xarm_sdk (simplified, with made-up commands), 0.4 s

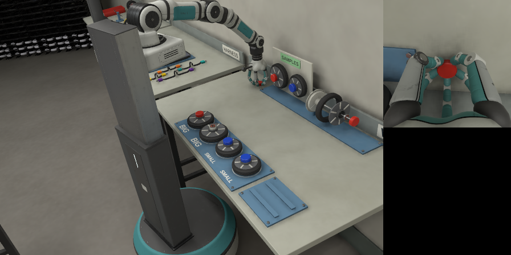R 723 21 17, 0 0 -100, 90 44 0, 35, tips 0 -25 145, 24 -9 145, 14 21 145, -15 21 146, -24 -9 146. Base. Camera -650 -1320 957, 45 72 -53, 77 -61 -17
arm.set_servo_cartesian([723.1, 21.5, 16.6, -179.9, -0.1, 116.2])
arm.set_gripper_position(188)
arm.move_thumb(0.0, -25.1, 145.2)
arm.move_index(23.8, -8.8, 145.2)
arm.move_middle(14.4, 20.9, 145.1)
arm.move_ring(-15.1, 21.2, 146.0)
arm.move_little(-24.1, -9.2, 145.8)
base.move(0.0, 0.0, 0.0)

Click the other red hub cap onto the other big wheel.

arm.set_servo_cartesian([703.7, 14.8, 55.7, -179.9, -0.1, 116.3])
arm.set_gripper_position(108)
arm.move_thumb(0.0, -1.8, 131.3)
arm.move_index(-8.4, 2.9, 122.8)
arm.move_middle(-4.1, -6.2, 122.6)
arm.move_ring(5.0, -7.8, 122.1)
arm.move_little(8.7, 3.3, 121.8)
base.move(-0.1, -0.1, 0.0)
